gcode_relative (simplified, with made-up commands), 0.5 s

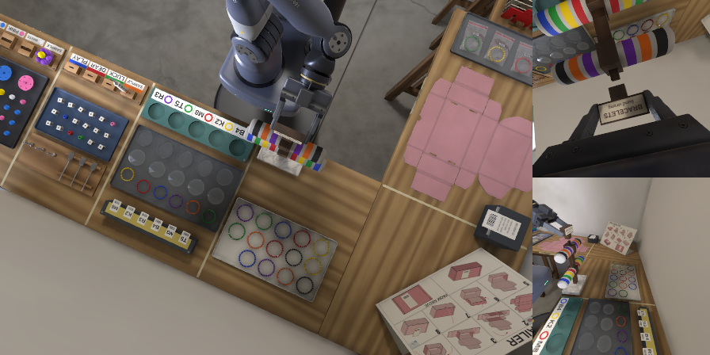R 266 190 352, 86 1 -50, -1 100 0, 79. Base. Camera 441 212 1108, -6 -4 -100, -43 91 -1

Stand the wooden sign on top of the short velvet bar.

G91 G1 X-1.1 Y0.6 Z-8.1 A0.2 B-0.4 C0.0 S68.8
